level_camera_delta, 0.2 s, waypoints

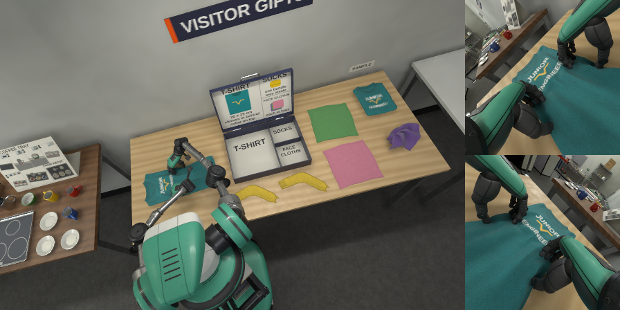R -572 1453 697, 3 100 -6, -83 -1 -56, 49, tips 15 14 125, 21 77 126, 4 78 125, -13 77 122, -28 78 109. L -537 1453 554, 0 100 8, 99 1 -12, 47, tips 15 -16 124, 21 -77 125, 4 -78 125, -12 -77 122, -28 -79 109. Base. Camera 2270, -14 87 47, 99 16 0

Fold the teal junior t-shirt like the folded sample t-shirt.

R502504501500500499492t500504500i500495500m500495500r500494500l500495500 L501502501500500499492t500497500i500505500m500504500r500505500l500505500 B500500500
